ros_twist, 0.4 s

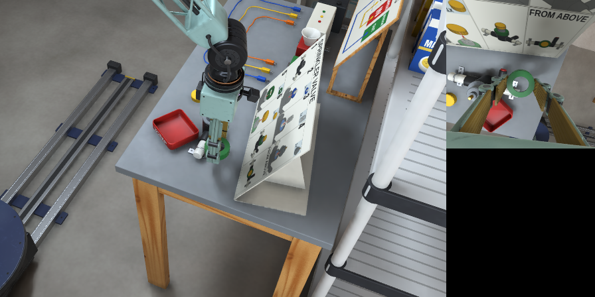R 857 336 84, -2 0 -100, 12 -99 0, 66. Camera 1111 -443 1083, -18 60 -78, 93 36 6

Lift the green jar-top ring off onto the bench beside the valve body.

twist: {linear: {x: 0.043, y: -0.082, z: -0.129}, angular: {x: 0.01, y: -0.01, z: -0.09}}
gripper: {position: 0.055}
